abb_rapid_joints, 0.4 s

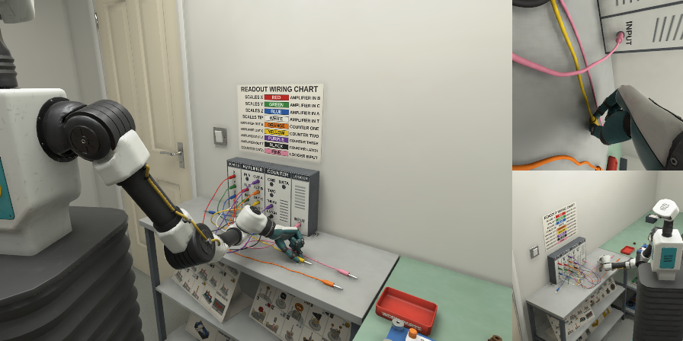R joints 12 22 61 -36 -60 32, 415 -566 13, -36 -58 -73, 84 -54 2, 0, tips 14 36 124, 16 59 125, 7 44 72, -10 40 63, -21 40 57. Torso joints 421. Base. Camera -531 -563 595, 95 14 -28, 14 -99 -2
MoveAbsJ [12.3,21.7,61.2,-36.2,-60.3,31.6], vmax, fine, tool0;
g_MoveTo 0.5;
Set_thumb [14.3,35.9,124.2];
Set_index [15.7,59.1,125.3];
Set_middle [6.5,43.7,71.5];
Set_ring [-9.7,39.9,63.2];
Set_little [-21.2,39.6,56.8];
Set_torso [420.5];
Set_base [0.0,0.0,0.0];

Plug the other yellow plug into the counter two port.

MoveAbsJ [12.0,22.1,63.2,-35.1,-61.8,30.2], vmax, fine, tool0;
g_MoveTo 0.4;
Set_thumb [16.3,52.8,117.7];
Set_index [18.5,41.7,119.0];
Set_middle [6.6,43.9,66.8];
Set_ring [-9.7,39.8,58.6];
Set_little [-20.2,40.6,54.4];
